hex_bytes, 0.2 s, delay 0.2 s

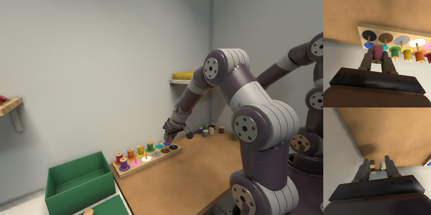R 415 312 781, -19 94 29, -82 1 -57, 44. L 16 351 711, -29 83 48, -86 0 -51, 29. Base. Camera 1246, -2 25 97, 100 7 0

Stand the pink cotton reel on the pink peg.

80080080080080080087380C9BE7F37E88047E8B79800800800
